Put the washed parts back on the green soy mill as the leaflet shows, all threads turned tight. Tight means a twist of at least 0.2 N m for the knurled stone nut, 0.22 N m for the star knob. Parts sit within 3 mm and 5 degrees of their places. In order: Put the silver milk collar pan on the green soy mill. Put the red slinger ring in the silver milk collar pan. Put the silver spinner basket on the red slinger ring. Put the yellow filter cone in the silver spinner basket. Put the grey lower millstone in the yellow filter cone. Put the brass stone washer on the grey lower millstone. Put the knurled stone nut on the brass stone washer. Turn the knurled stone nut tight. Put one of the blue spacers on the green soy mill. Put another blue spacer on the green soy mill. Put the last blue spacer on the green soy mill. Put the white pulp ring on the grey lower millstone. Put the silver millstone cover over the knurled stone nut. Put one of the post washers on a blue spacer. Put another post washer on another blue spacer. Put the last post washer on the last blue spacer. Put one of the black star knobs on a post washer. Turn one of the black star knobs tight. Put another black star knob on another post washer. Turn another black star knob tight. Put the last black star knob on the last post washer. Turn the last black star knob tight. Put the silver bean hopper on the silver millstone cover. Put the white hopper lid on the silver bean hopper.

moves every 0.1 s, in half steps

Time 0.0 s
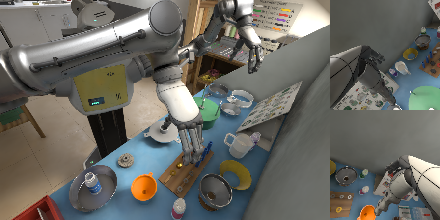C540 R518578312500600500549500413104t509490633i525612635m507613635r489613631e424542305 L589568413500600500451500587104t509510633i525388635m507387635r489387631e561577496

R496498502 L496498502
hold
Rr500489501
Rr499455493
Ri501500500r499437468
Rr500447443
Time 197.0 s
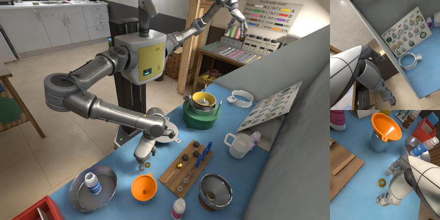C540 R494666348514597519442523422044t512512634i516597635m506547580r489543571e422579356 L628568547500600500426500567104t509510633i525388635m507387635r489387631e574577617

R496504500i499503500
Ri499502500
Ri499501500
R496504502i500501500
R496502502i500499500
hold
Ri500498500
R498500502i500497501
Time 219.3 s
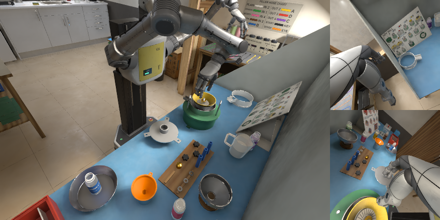C540 R558608411501600501429501430061t512513634i525592635m507588635r489543571e503526405 L628568547500600500426500567104t509510633i525388635m507387635r489387631e574577617

R460530407498454500500t502511500i500489500m500489500
R457532409498454500500i500489500m500495500
R457532409498454500500t500502500i500495500m500496500
R458530407498454500500t500502500i500496500
R458532405498454500500i500499500m500498500
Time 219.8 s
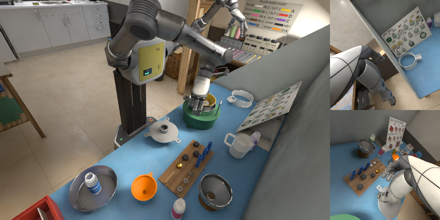C540 R547617386500600500466500406042t514522634i525580635m507579635r489543571e485526388 L628568547500600500426500567104t509510633i525388635m507387635r489387631e574577617

R458532405500452500500t500499500
R458532407500454500500t499500500
R458534407498454500500t500505500i500497500m500498500r500501499
R459536409498454498500t500501500i500499500m500500501r500501500
R461544413500454498500t500502500i500499500m500499500
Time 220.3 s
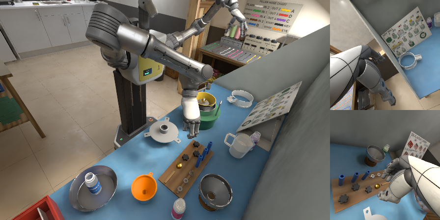C540 R537626361500600501510501401038t514524634i525578635m507578636r489544571e461532372 L628568547500600500426500567104t509510633i525388635m507387635r489387631e574578617

R463556418500454498500t500498500i500501500m500501500r500500501e426540460
R466570426498454498500
R474578445498456498500
R482586462500458498500
R490578479500464498500
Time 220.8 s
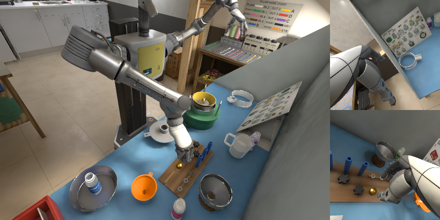C540 R530647346500600501550501414040t514523634i525579635m507579635r489544572e446545363 L628568547500600500426500567104t509510633i525388635m507387635r489387631e574578617

R495562491500472498500
R496538498500484498500
hold
hold
hold
R498500500500500500500
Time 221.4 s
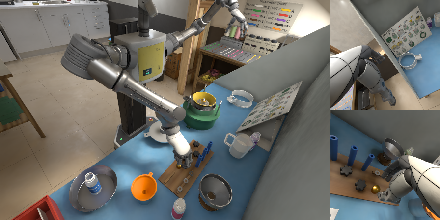C540 R530654345500600501559500419040t514523634i525579635m507579635r489544572e445550361 L628568547500600500426500567104t509510633i525388635m507387635r489387631e574578617

R498500500
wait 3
R500498500
hold
R498500500
hold
hold
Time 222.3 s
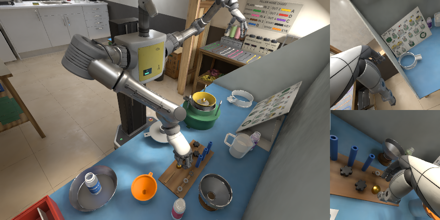C540 R530654345500600501559500419040t514523634i525579635m507579635r489544572e446550361 L628568547500600500426500567104t509510633i525388635m507387635r489387631e574578617

R498508500
R496520502498500500500
R496528502e518512498
R498532500e521516496
R498530500e519516496
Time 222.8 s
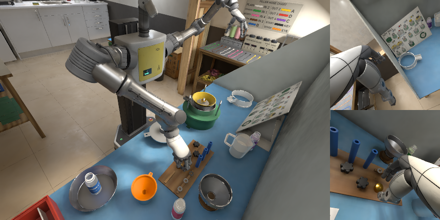C540 R530660345500600500559500419040t514523634i525579635m507579635r489544572e448552360 L628568547500600500426500567104t509510633i525388635m507387635r489387631e574578617

R498526500
R496520502
R498512500
R498508500
hold
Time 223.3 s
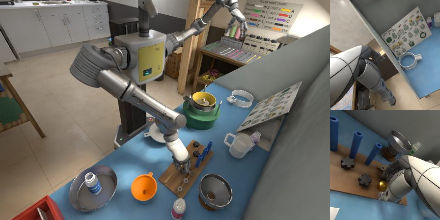C540 R530665345500600500559500419040t514523634i525579635m507579635r489544572e451555359 L628568547500600500426500567104t509510633i525388635m507387635r489387631e574578617

hold
Rt500502500i500499500m500498500
Rt501505500i500495500m500495500
Rm500495500
Rt501504500i500495500m500495500
Rt501503500i500495500m500495500
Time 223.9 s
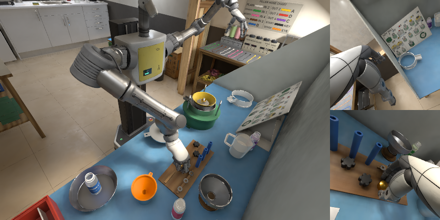C540 R530665345500600500559500419030t515527634i525574635m507573635r489544572e451555359 L628568547500600500426500567104t509510633i525388635m507387635r489387631e574578617

Rt500503500i500495500m500495500
Rt501503500i500495500m500495500
Rt501504500i500495500m500495500
Rt500499500i500495500m500497500
Rt500505499i500498499m500497499
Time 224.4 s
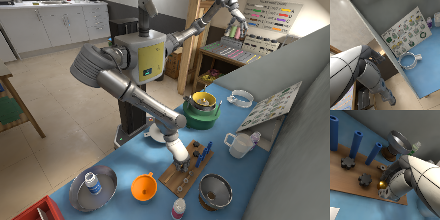C540 R530665345500600500559500419022t515529634i526567636m507567636r489544572e451555359 L628568547500600500426500567104t509510633i525388635m507387635r489387631e574578617

Rt502518495i499493497m500492496r500500497
Rt503530490i498488496m499487494
Rt503532488i497486495m499486493r500500497
R498496502t503531488i497484494m499485493r500500497
R498490502t503530489i497483494m499484493r500500497
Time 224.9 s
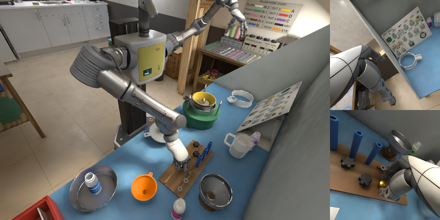C540 R530665345500600500559500419017t516533634i525567635m506566635r489544568e451555359 L628568547500600500426500567104t509510633i525388635m507387635r489387631e574578617

R498482500t503530488r500500497
R498474500t503530488m500485493r500500497
R498466500t503530488r500501497
R498462500t503530488r500501497
R496464502t503530488r500501497
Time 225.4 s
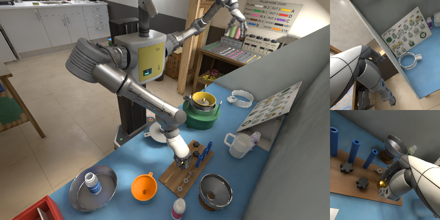C540 R530658345500600500559500419017t516533634i526567635m507565635r489545563e448551361 L628568547500600500426500567104t509510633i525388635m507387635r489387631e574578617

R498470500t503530488
R498482500t502530488r499501499
Rt502530488r499502499
Rt502530488
Rt502530488
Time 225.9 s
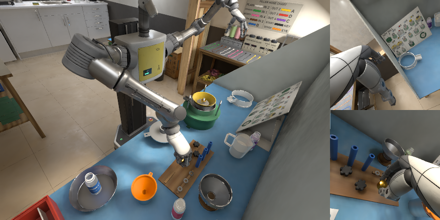C540 R530654345500600500559500419017t516533634i526567635m507565635r488547560e446549361 L628568547500600500426500567104t509510633i525388635m507387635r489387631e574578617

R498494500t502530488
R498470502500498500500t502530488
R498440504500496500500t502530488
R501418512500496498500t502530488e476462518
R507408525500496498500t502530488
